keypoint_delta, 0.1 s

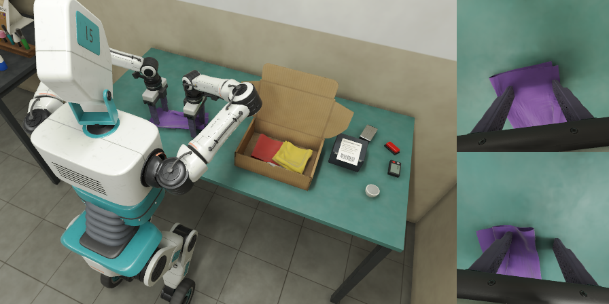R -126 1003 955, 1 100 2, -34 2 -94, 81. L -297 1003 1031, 1 100 1, 33 -1 94, 76. Base. Camera 1018, 0 77 63, 100 -1 0

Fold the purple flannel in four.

R503501507502501506496499489 L502501504502500508498500495 B500500500
